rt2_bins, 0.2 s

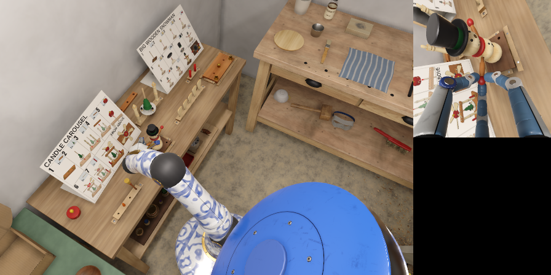R 558 -188 128, 36 -58 -73, -41 61 -68, 11, tips 0 -14 146, 11 6 146, -12 7 146. Base. Camera 5 232 1281, 25 -45 -86, -87 -48 0

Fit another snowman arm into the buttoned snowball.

0 128 125 127 128 128 128 255 128 128 128 128 128 128 128 128 128 128 128 128
